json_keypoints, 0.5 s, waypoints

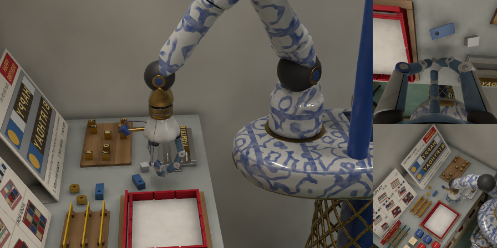R 420 94 56, 0 1 -100, -45 -89 -1, 18, tips 0 -15 145, 16 8 146, -16 8 146. Base. Camera 454 1406 851, -6 -89 -46, -100 8 -2
{"arm": {"points": [419.9, 92.6, 175.6, 428.8, 110.4, 55.8, 411.8, 76.9, 55.5], "thumb": [0.0, -15.5, 145.1], "index": [15.6, 7.9, 145.9], "middle": [-15.7, 7.7, 146.1]}, "base": [0.0, 0.0, 0.000]}

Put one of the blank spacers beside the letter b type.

{"arm": {"points": [406.6, -87.8, 189.4, 408.2, -75.5, 69.5, 404.8, -98.1, 69.4], "thumb": [0.0, -10.3, 142.8], "index": [3.6, 3.9, 140.9], "middle": [-3.7, 3.7, 141.1]}}
